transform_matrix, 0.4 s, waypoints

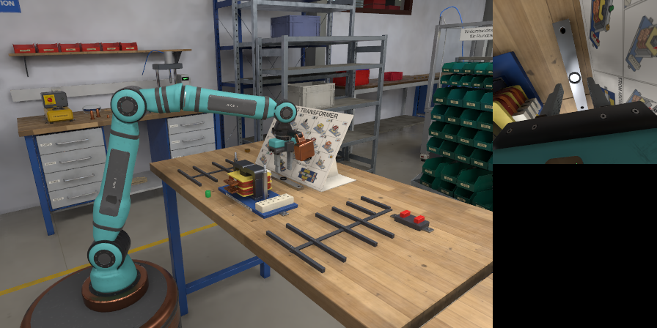R 584 -477 59, 0 0 -100, 96 -27 0, 46. Base. Camera -443 -1233 495, 70 65 -31, 67 -74 -3
matrix: 0.272 0.962 -0.003 0.584 0.962 -0.272 0.005 -0.477 0.004 -0.004 -1.000 0.059; gripper: 0.046
base: 0.000 0.000 0.000

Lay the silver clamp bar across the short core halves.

matrix: 0.272 0.962 -0.001 0.584 0.962 -0.272 0.005 -0.477 0.004 -0.002 -1.000 0.014
